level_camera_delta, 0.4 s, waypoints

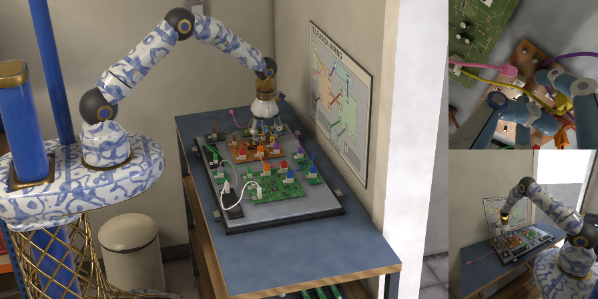R 70 1002 1870, -6 100 5, 29 6 -96, 35, tips 0 28 102, 21 12 146, -22 12 147. Base. Camera 1053, -3 49 87, 100 6 0

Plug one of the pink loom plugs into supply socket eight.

R503463510500489513501t500500500i501500501m500500500 B500500500
